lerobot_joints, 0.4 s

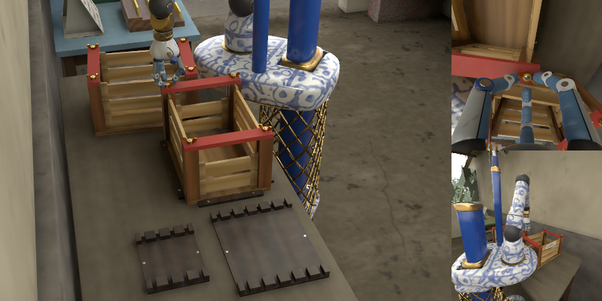R joints -66 20 11 112 -5 49 62, 159 402 1008, 0 0 -100, 95 31 0, 25, tips 0 -21 146, 18 11 147, -17 10 146. Torso joints 579. Base. Camera -689 1838 1953, 33 -73 -59, -91 -41 0
{"j1.pos": -66.4, "j2.pos": 19.7, "j3.pos": 11.4, "j4.pos": 111.7, "j5.pos": -4.9, "j6.pos": 49.1, "j7.pos": 62.5, "grip.pos": 18, "thumb_x.pos": 0.0, "thumb_y.pos": -21.2, "thumb_z.pos": 146.1, "index_x.pos": 17.9, "index_y.pos": 10.5, "index_z.pos": 147.1, "middle_x.pos": -17.4, "middle_y.pos": 10.2, "middle_z.pos": 146.5, "t1.pos": 579.2, "forward.pos": 0.0, "left.pos": 0.0, "turn_left.pos": 0.0}

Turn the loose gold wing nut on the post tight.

{"j1.pos": -63.2, "j2.pos": 20.0, "j3.pos": 14.9, "j4.pos": 111.1, "j5.pos": -6.5, "j6.pos": 49.8, "j7.pos": 46.0, "grip.pos": 15, "thumb_x.pos": 0.0, "thumb_y.pos": -21.9, "thumb_z.pos": 146.4, "index_x.pos": 9.6, "index_y.pos": 11.2, "index_z.pos": 144.4, "middle_x.pos": -17.6, "middle_y.pos": 10.4, "middle_z.pos": 146.6, "t1.pos": 579.3, "forward.pos": 0.1, "left.pos": -0.3, "turn_left.pos": 0.0}
